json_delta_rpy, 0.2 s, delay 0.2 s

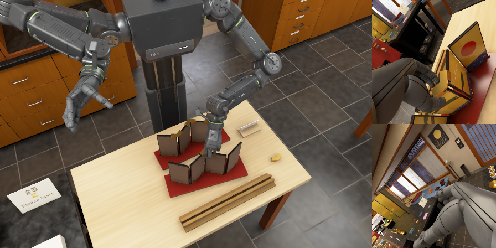R 529 -298 1468, 96 27 -12, 26 -96 -6, 81, tips 13 -10 103, 18 89 104, 3 90 105, -11 90 102, -24 88 86. L 439 54 979, -3 3 -100, -86 50 4, 27, tips 13 -19 105, 20 -59 106, 5 -59 106, -9 -34 52, -18 -33 47. Base. Camera 1019 -194 2011, -58 15 -80, 30 95 -4

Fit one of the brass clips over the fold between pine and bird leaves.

{"left": {"position": {"x": -0.1, "y": 0.2, "z": 5.1}, "little": {"little_x": -0.3, "little_y": 0.0, "little_z": 1.1}}}
